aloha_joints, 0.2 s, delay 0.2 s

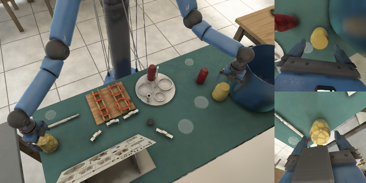R joints 47 42 40 0 -83 -107, 475 -641 106, 0 1 -100, 87 -50 -1, 94. L joints 14 34 60 0 -94 -74, 615 351 133, 0 0 -100, 86 50 0, 94. Torso joints 748. Base. Camera 972 -371 1013, -50 24 -83, 44 90 0
[0.248, 0.588, 1.055, 0.001, -1.643, -1.291, 1.00, 0.824, 0.740, 0.696, 0.002, -1.443, -1.873, 1.00, 0.748, 0.000, 0.000, 0.000]

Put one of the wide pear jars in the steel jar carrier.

[0.248, 0.588, 1.055, 0.001, -1.643, -1.291, 1.00, 0.824, 0.802, 0.486, 0.002, -1.292, -1.874, 1.00, 0.748, 0.000, 0.000, 0.000]
